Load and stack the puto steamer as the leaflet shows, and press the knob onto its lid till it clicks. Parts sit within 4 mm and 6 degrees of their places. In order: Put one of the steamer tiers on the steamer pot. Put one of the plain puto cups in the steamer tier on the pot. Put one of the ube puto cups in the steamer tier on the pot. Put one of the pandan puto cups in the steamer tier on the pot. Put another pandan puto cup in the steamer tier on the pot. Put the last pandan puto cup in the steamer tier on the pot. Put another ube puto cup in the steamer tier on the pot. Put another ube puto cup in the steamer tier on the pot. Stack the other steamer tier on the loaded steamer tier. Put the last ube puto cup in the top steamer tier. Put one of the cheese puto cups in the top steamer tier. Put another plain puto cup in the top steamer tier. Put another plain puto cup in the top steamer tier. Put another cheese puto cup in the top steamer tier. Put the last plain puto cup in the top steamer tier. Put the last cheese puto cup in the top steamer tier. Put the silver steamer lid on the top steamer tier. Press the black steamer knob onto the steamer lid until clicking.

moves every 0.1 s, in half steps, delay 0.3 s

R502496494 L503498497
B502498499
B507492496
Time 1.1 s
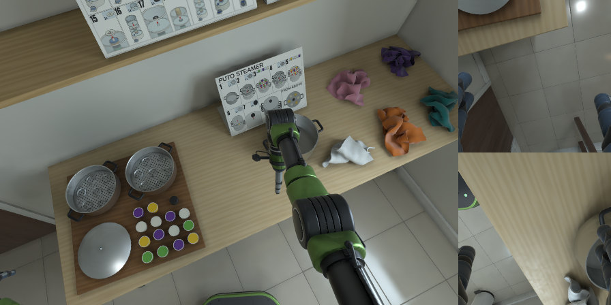C565 R532727334500600500493500600126t500425646i512574647m488574647e543641271 L315726230500600500507500400126t500575645i512426647m488426647e391667209

B514485491
R508502499 B521477487
L511494506 B527469483
B533462480
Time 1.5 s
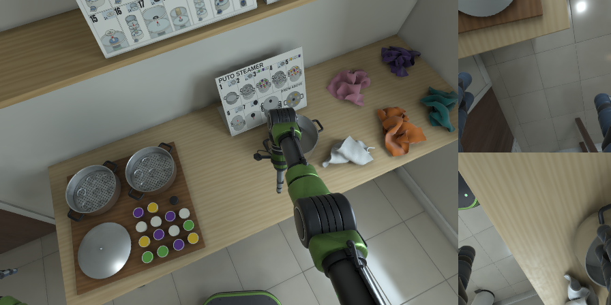C565 R535727335501600500494500600126t500425646i512574647m488574647e544641272 L316727232501600500506500400126t500575645i512426647m488426647e392667210

B537456476
B541452474
B544449472
B546447471
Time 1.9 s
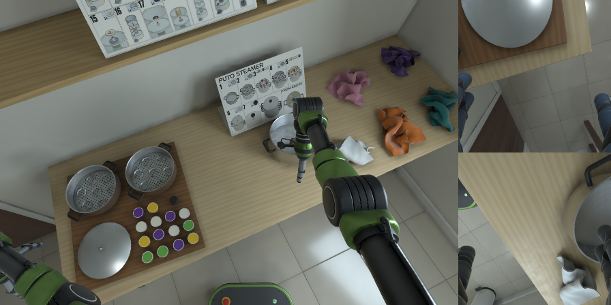C565 R557727346500600500499500600126t500425646i512574647m488574647e561640282 L334726256500600500501500400126t500575645i512426647m488426647e406668227

B546446470
B545447471
B544449472
B542451473
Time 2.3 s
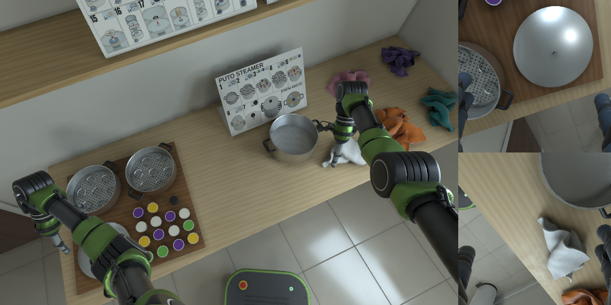C565 R592727361500600500507500600126t500425646i512574647m488574647e589640295 L362726288500600500493500400126t500575645i512426647m488426647e431667253

B539455475
B534461478
B529467482
B523474486
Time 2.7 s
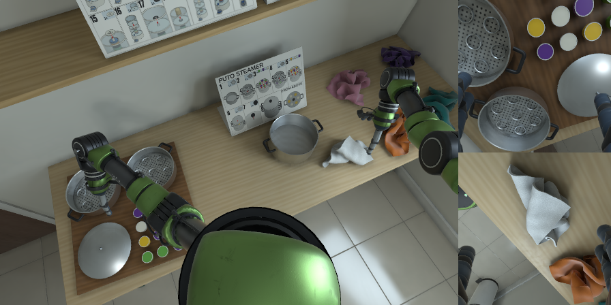C565 R628728372500600500516500599126t500425646i512574647m488574647e620640307 L393726318500600500485500401126t500575645i512426647m488426647e459667278

B516482490
B509490494
hold
hold
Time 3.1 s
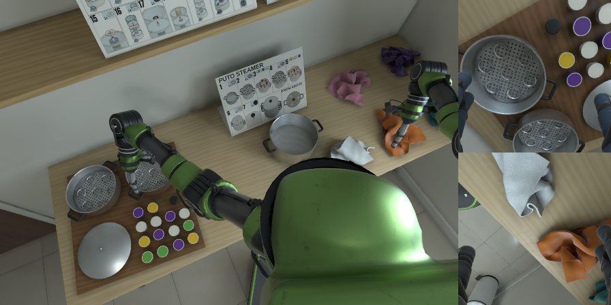C565 R650728378500600500520501598126t500425646i512574647m488574647e641641313 L413726336500600500480500402126t500575645i512426647m488426647e479667293

hold
hold
hold
hold
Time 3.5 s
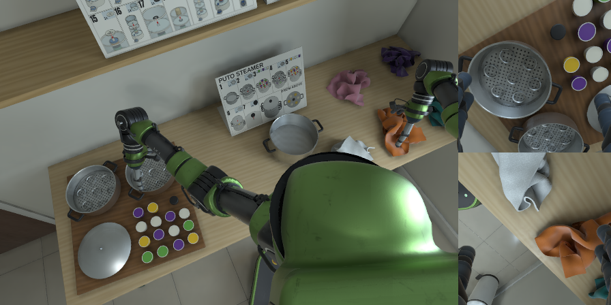C565 R653727378500600500521500598126t500425646i512574647m488574647e645641314 L415726337500600500479500402126t500575645i512426647m488426647e482667296

hold
hold
hold
hold
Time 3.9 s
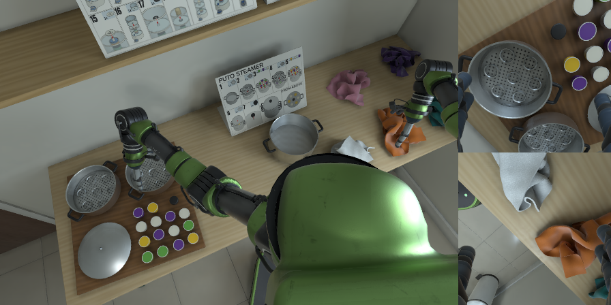C565 R653728378500600500521500598126t500425646i512574647m488574647e645640315 L415726338500600500479500402126t500575645i512426647m488426647e482667296

hold
hold
hold
R502498494
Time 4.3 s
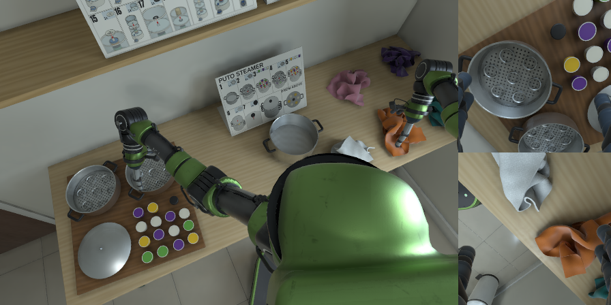C565 R652727378500600500521500598126t500425646i512574647m488574647e645640315 L415726337500600500479500402126t500575645i512426647m488426647e482667296

R501504493e500502503 L503506497e497504503
R499518494e500516503 L501520496e497520503
R499538494e501530506 L500540497e497536503
R499556494e502524517 L500556497e497550503
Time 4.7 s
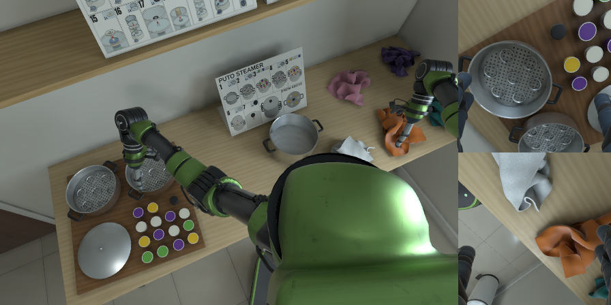C565 R653728378500600500521500598126t500425646i512574647m488574647e645640315 L415726338500600500479500402126t500575645i512426647m488426647e482667296

R501566496e502520520 L501566498e497556503
R501566496e502528517 L501568498e499558504
R502562494e501546508 L503562497e500558503
R502558494e500556503 L503560497e500558503
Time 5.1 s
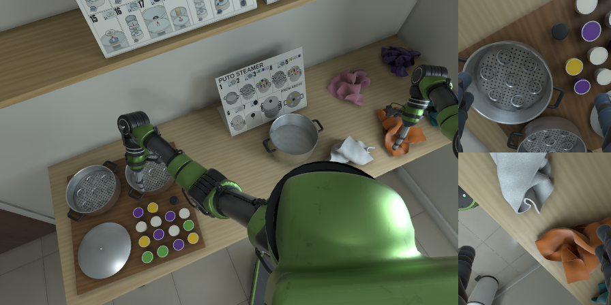C565 R652734378500600500521500598126t500425646i512574647m488574647e645644315 L415733337500600500479500402126t500575645i512426647m488426647e482672296

R501556493e500564497 L503556497e500558503
R501548493e499586486 L503548497e500558503
R501532493e497580482 L501532498e500544503
hold
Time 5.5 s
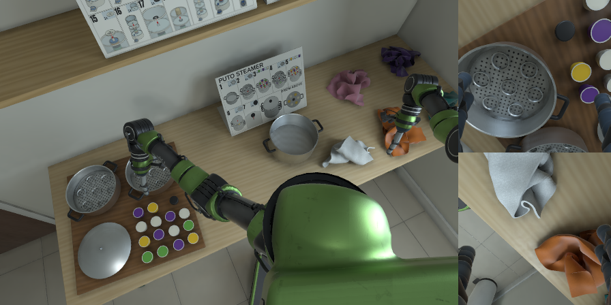C565 R653745378500600500521500598126t500425646i512574647m488574647e645650317 L415744337500600500479500402126t500575645i512426647m488426647e482682296

hold
L503498497
hold
hold
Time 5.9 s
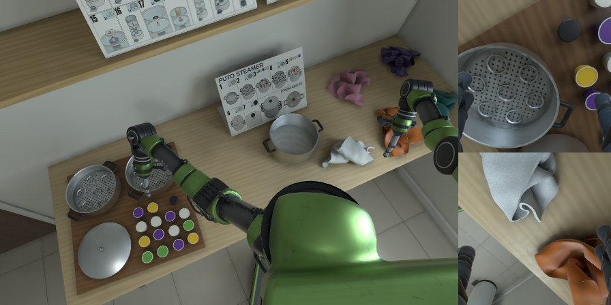C565 R652750378500600500521500598126t500425646i512574647m488574647e645662315 L415749338500600500479500402126t500575645i512426647m488426647e482690296

hold
R501496496 L500498503500506503500t500495500i500505500m500505500
R501494498 L499498507501512506500t500488500i500512500m500512500
R501492498503500500500 L499496514502520510500t500488500i500512500m500512500
R503490500 L498494519503526513500t500489500i500511500m500511500
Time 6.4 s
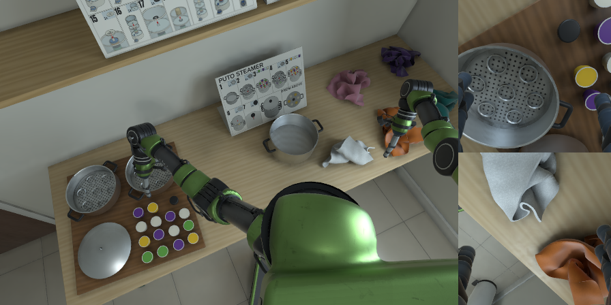C565 R652750378500600500521500598126t500425646i512574647m488574647e645663315 L415749337500600500479500402126t500575645i512426647m488426647e482690296

R501490498 L496490523504532517500t500489500i500511500m500511500
R503488503503500500500 L497486526503536521500t500489500i500511500m500511500
R502490501 L499482530504542524500t500489500i500511500m500511500
R503490503503500500500 L500476531501546527500t500489500i500511500m500511500
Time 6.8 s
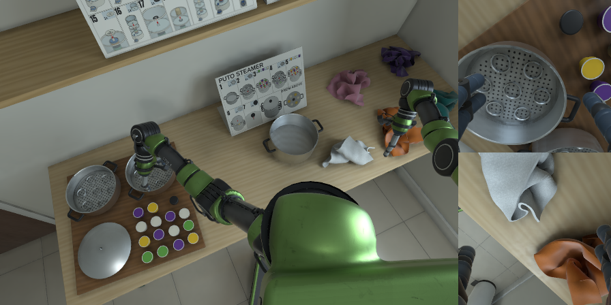C565 R653750378500600501521499598126t500425646i512574647m488574647e645664314 L414749340495600501469499405103t500561646i512441647m488441647e484691296

R502488504 L504472529500548528500t500489500i500511500m500511500
R503486505503500500500 L508468528499548530500t500489500i500511500m500511500
R503484505503500500500 L511466525499546530500t500489500i500512500m500512500
R503484505503500500500 L516466521496546530500t500488500i500512500m500512500
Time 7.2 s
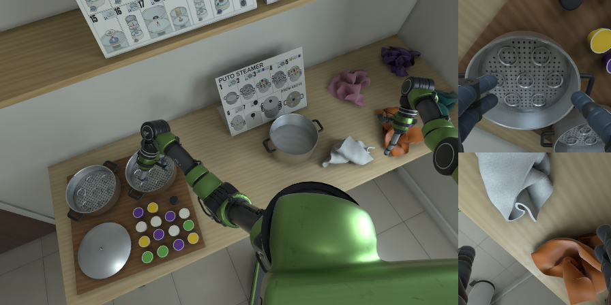C565 R653748380501600501521498598126t500425646i512574647m488574647e645663315 L413746345483598505448495415076t500547646i512454647m488454647e490695294

R502484504503500500500 L519466518494546529500t500496499i500504499m500504499
R503482505504500501500 L524470515491546529500t500485497i500511498m500511498
R502482504 L529474511487546528500t500496499i500503499m500503499
R503484505503500500500 L536482509485548527500t500487497i500510498m500510498
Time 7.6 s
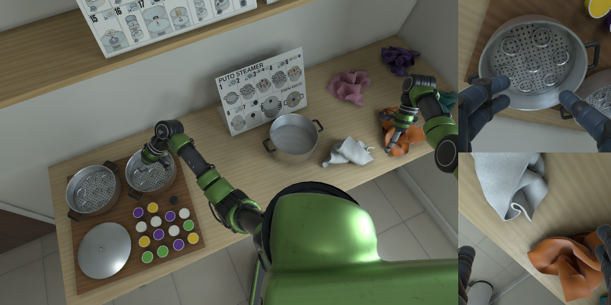C565 R653746382501600503521497598126t500425646i512574647m488574647e645661316 L414741350469595509429484431049t500534646i512468647m488468647e497700290

R502484504503500500500 L540490505481548526500t500504501i500499501m500499501
R502484504 L544500503481546523500
R502484504503500500500 L547514500478546521500
R502486504503500500500 L551528498475546518500
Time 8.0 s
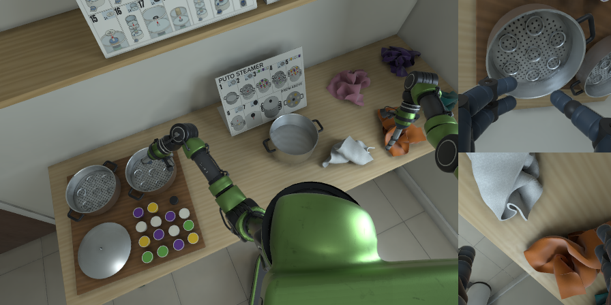C565 R653744383501600504521496598126t500425646i512574647m488574647e645661316 L419737352458590512418468453032t500524644i512475645m488475645e505704285

R503486503 L554542495473544514500i500499500m500499500
R502488501 L553550492473540511500
R502488501503500500500 L549556491474536507500
R502490501 L543556489475530505500
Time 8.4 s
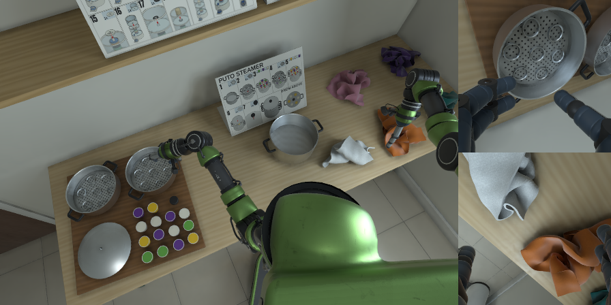C565 R654742385501600506521494598126t500425646i512574647m488574647e645660317 L426740352452587512413454480041t500530645i512472647m488472647e513707277

R501490498 L535550490480524502500
R501492498 L529542490484518500500
L519528493490512500500
hold
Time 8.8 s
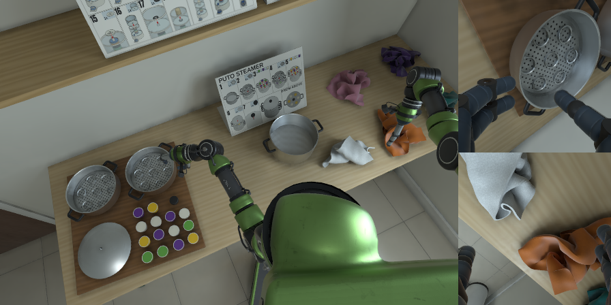C565 R654741386501600507521493598126t500425646i512574647m488574647e645659317 L433748351450586509414450504042t500530645i512471647m488471647e518709271

R501496496
hold
hold
hold
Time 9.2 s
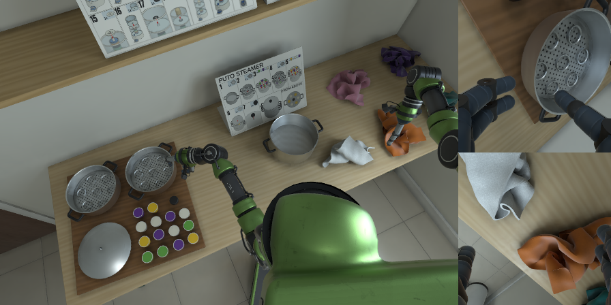C565 R654740386501600507521493598126t500425646i512574647m488574647e645658317 L436753351451587507414450512042t500530645i512471647m488471647e520710268

hold
hold
hold
L501496496
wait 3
L486506499
L472516500
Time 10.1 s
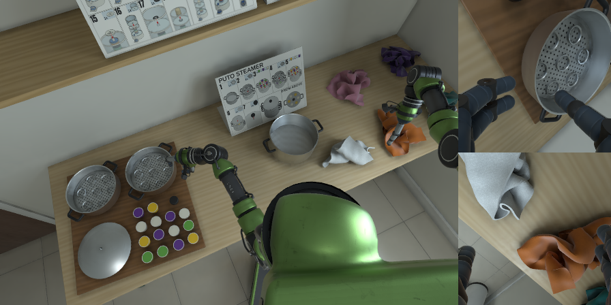C565 R654740387501600507521493598126t500425646i512574647m488574647e646657318 L436753350451587507414450513042t500530645i512471647m488471647e520710268

L459524500
L457526498
L469518500502500501500
hold
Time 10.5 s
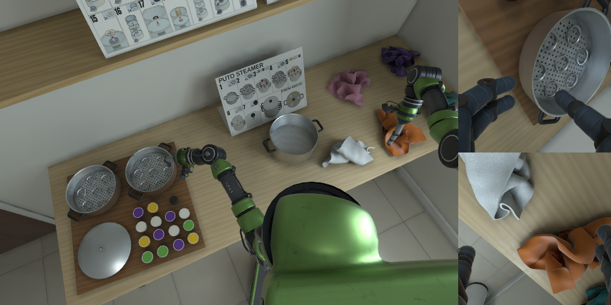C565 R654740387501600507521493598126t500425646i512574647m488574647e646657318 L434755350451587507414450513042t500530645i512471647m488471647e519710269

hold
L500498497
hold
hold
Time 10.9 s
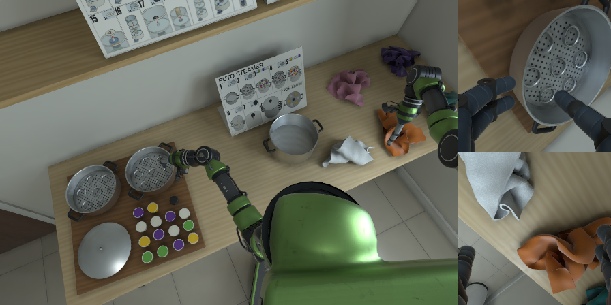C565 R654740387501600507521493598126t500425646i512574647m488574647e646657318 L429758351450587507414450512042t500530645i512471647m488471647e517709271

L500512497t500492500i500508500m500508500
L500528497t500489500i500511500m500511500
L501544496t500498500i500502500m500502500
L501552498t500488496i500509497m500509497
L503548497t500498500i500501500m500501500
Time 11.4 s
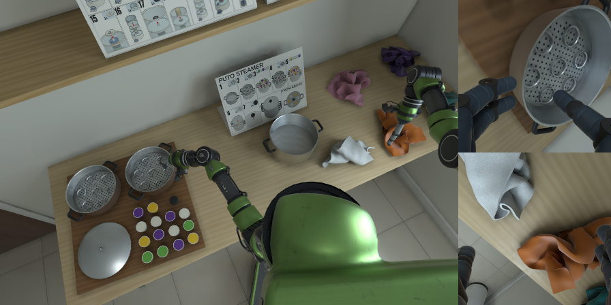C565 R654740387501600507521493598126t500425646i512574647m488574647e646657318 L429759350450586507414450512035t500526645i512475647m488475647e517709271

L501538498t500488497i500510498m500510498
L501524498t500502502i500500501m500500501
Lt500496499i500504499m500504499
Lt500488495i500510497m500510497
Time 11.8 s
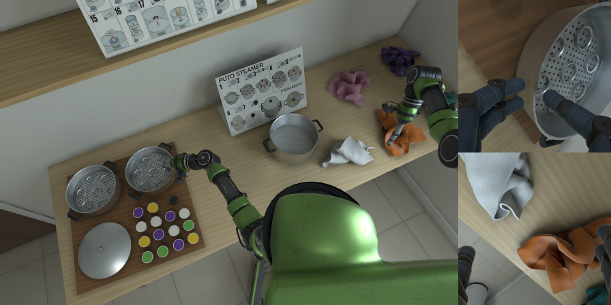C565 R654740387501600507521493598126t500425646i512574647m488574647e646657318 L429767350450586507414450512020t500518644i512481646m488481646e516709272

Lt500483492i500513495m500513495
Lt500505503i500496502m500496502
Lt500511505m500492503
Lt500498500i500502500m500502500
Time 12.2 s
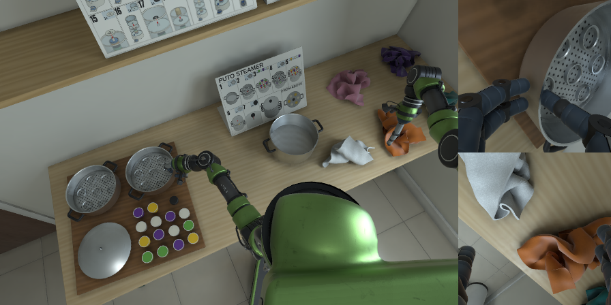C565 R654740387501600507521493598126t500425646i512574647m488574647e646657318 L429769351450586507414450512004t500510642i512489644m488489644e516709273

Lt500482491i500514494m500515494
Lt500472484i500522490m500523490
Lt500505503i500497502m500497502
L500496497500500500500t500495498i500505499m500504499
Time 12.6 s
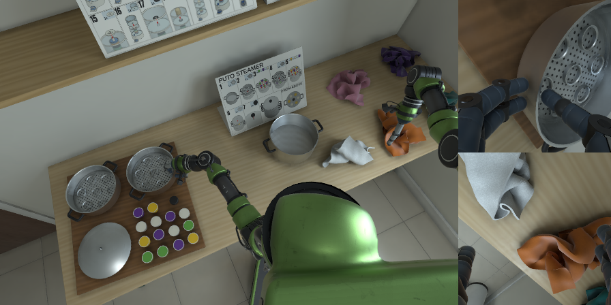C565 R654740387501600507521493598126t500425646i512574647m488574647e646657318 L429769351450586507414450512009t500513644i512487645m488487645e516709273

Lt500484492i500513495m500513495
Lt500477486i500518491m500518491
Lt500479487
L501488498t500478487i500518491m500518491
L501470498
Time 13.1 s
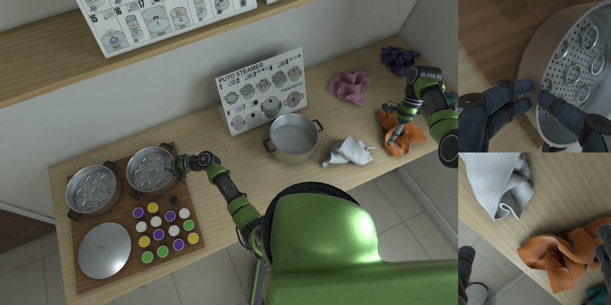C565 R654740387501600507521493598126t500425646i512574647m488574647e646657318 L429769350451587507414450512002t500509643i512490645m488490645e516709273

L518454500500502503500
L550444505500504503500
L589450509500508503500
L619462513500512503500
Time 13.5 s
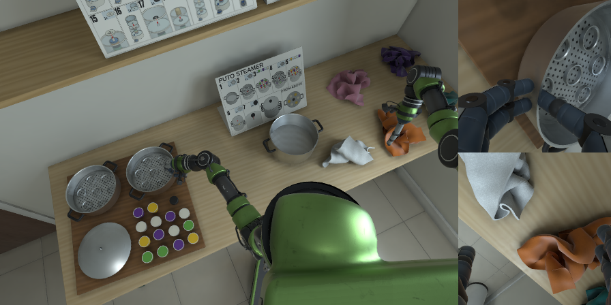C565 R654740387501600507521493598126t500425646i512574647m488574647e646657318 L429768350451587507414451512001t500508643i512491645m488491645e516709272

L638478513500514503500
L646486512500518503500
L649486512502520501500
L650480510502522501500
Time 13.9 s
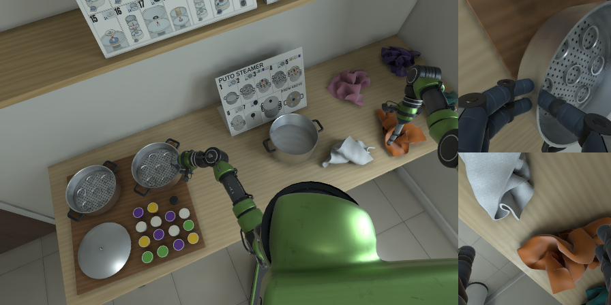C565 R654740387501600507521493598126t500425646i512574647m488574647e646657318 L439761352452587509414451515001t500508643i512491645m488491645e520710268

L649470509502522501500
L646460509502522501500
L643450506502524501500
L639440508502524501500
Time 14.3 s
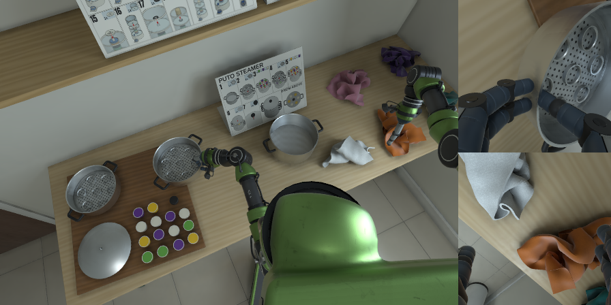C565 R654740387501600507521493598126t500425646i512574647m488574647e646657318 L463759354453587513416451524001t500509643i512491645m488491645e525711259

L635434506500524503500
L634430507500526503500
L637436507502526501500
L640448509502526501500
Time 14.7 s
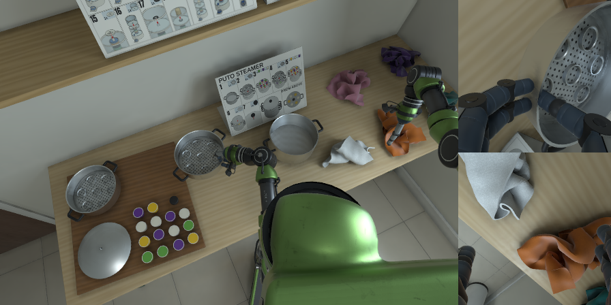C565 R654740387501600507521493598126t500425646i512574647m488574647e646657318 L485752356455587520420451534001t500509643i512491644m488491645e526710252

L644462510502526501500
L647476510502528501500
L649486512500528500500
L650494513500526500500
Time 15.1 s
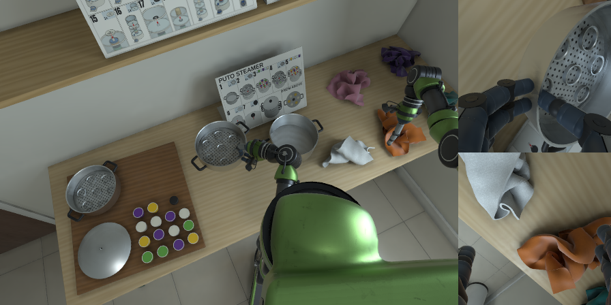C565 R654740387501600507521493598126t500425646i512574647m488574647e645657318 L507742358458587526426451545001t500508643i512491644m488491645e524710252

L651496516502524501500
L651496518502522501500
L648498519502520501500
L644498520503518500500
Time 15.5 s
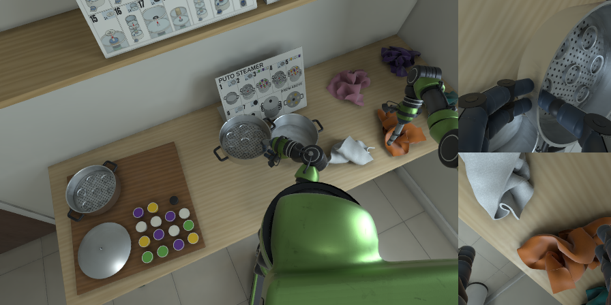C565 R654740387501600507521493598126t500425646i512574647m488574647e646657318 L530740360462587531433451556001t500509643i512491644m488491645e525711256

L628502518503516500500
L602508514
L570510509502508501500
L539506503
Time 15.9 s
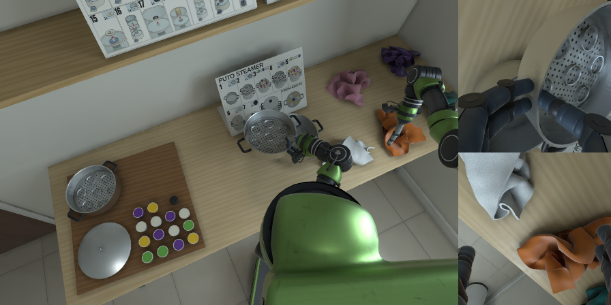C565 R654740387501600507521493598126t500425646i512574647m488574647e645657318 L554740364465587535440451563001t500509643i512491644m488491645e531710264

hold
hold
hold
hold
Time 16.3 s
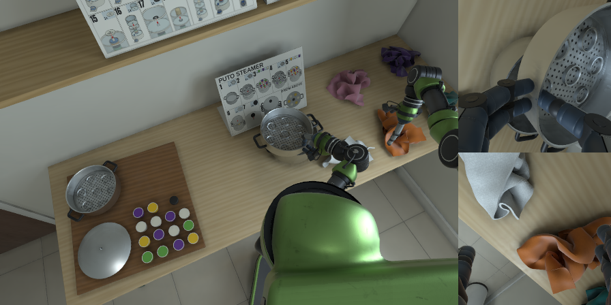C565 R654740387501600507521493598126t500425646i512574647m488574647e646658318 L567742366467587537443451566001t500509643i512491644m488491645e537709270

hold
hold
L498496499
L498496499503500503500
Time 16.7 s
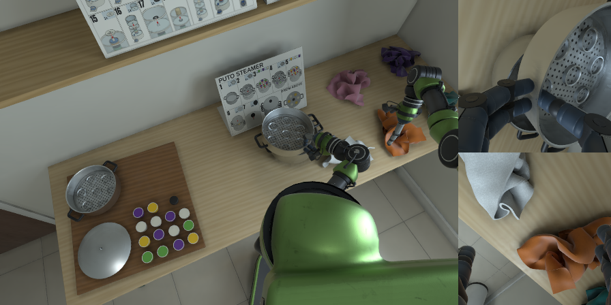C565 R654740387501600507521493598126t500425646i512574647m488574647e646658318 L568742366468587537443451566001t500509643i512491644m488491645e538709270

hold
L498498499
hold
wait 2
L512498502504498501500
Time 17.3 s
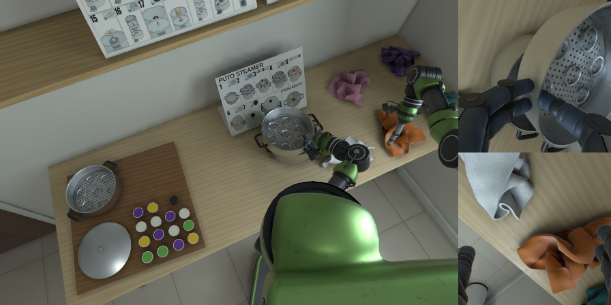C565 R654740387501600507521493598126t500425646i512574647m488574647e646658318 L568742366467587537443451566001t500509643i512491644m488491645e538709270

L523502506
L537506512
L541508516503498503500
L541506516504498501500
L538506513504498501500
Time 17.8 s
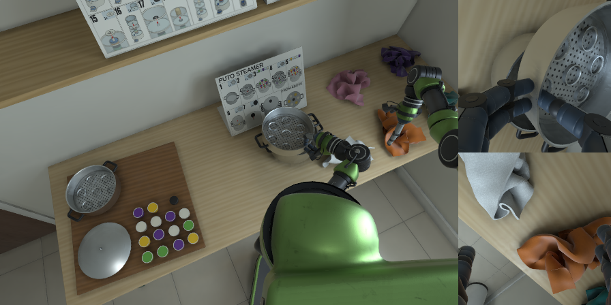C565 R654740387501600507521493598126t500425646i512574647m488574647e646658318 L569742367467587538443450565001t500509643i512491644m488491645e539709271

L531504510504498501500
L523504506
L513504503
L506506499
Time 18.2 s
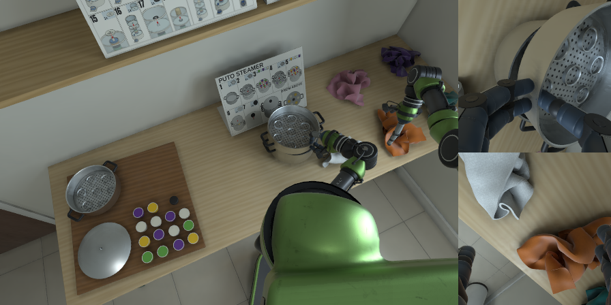C565 R654740387501600507521493598126t500425646i512574647m488574647e646658318 L576744370467586538442449564001t500509643i512491644m488491645e544707275

L501508498
L500510497
L500512497
L500514497
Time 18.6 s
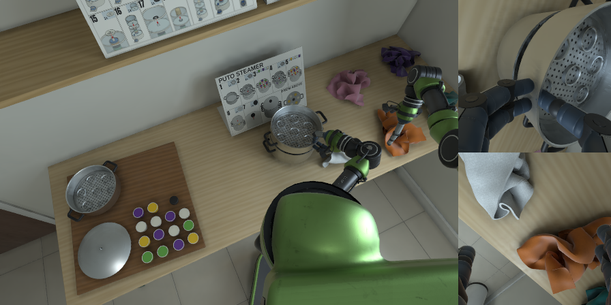C565 R654740387501600507521493598126t500425646i512574647m488574647e645658318 L579745371466586538442449564001t500509643i512491644m488491645e546706277

L498514499
L498512499
hold
L500502497
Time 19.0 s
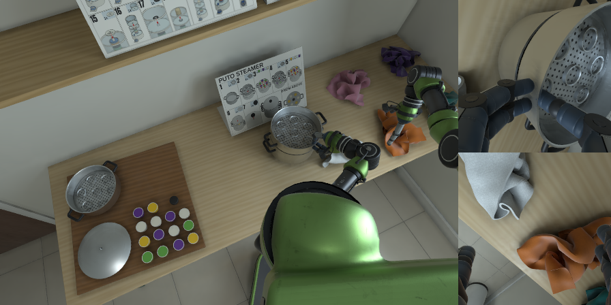C565 R654740387501600507521493598126t500425646i512574647m488574647e645658318 L579748371466586538442449564001t500509643i512491644m488491645e546706277

hold
hold
hold
L498498499500500500500t500488494i500509496m500510496
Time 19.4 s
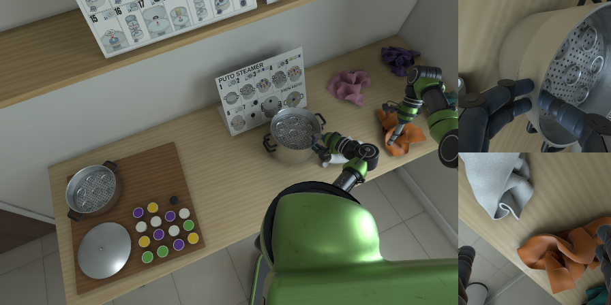C565 R654740387501600507521493598126t500425646i512574647m488574647e646658318 L579750371466586538442449564001t500509643i512491644m488491645e546706277

Lt500501500i500501500m500501500
Lt500502500i500498500m500498500
Lt500503500i500497500m500497500
L498498496t500503500i500496500m500496500
Lt500509501i500491501m500491501
